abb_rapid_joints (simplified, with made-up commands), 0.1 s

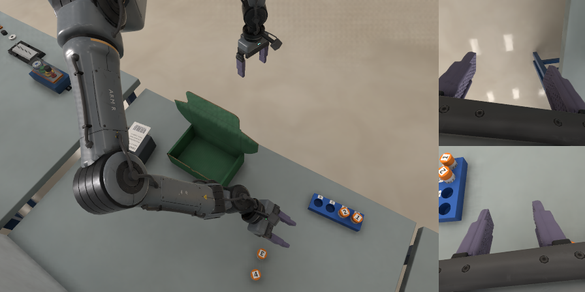R joints 17 76 -76 89 22 -32 -81, 429 -597 92, 70 -36 -62, -46 -89 0, 56. L joints 87 5 -109 96 -69 -5 -54, 391 -30 208, -1 -4 -100, -81 -59 3, 94. Torso joints 573. Base. Camera 282 -748 932, -3 48 -87, 100 -6 -7
T_ROB_R: MoveAbsJ [16.6,75.9,-76.3,89.0,22.1,-31.9,-80.9], v10, fine, tool0;
T_ROB_R: g_MoveTo 55.8;
T_ROB_L: MoveAbsJ [86.9,5.5,-108.7,96.4,-69.3,-4.9,-53.6], v10, fine, tool0;
T_ROB_L: g_MoveTo 94.0;
Set_torso [573.4];
Set_base [0.0,0.0,0.0];

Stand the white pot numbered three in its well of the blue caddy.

T_ROB_R: MoveAbsJ [11.7,79.1,-78.5,90.9,28.7,-31.6,-79.5], v400, fine, tool0;
Set_base [0.1,0.0,0.0];
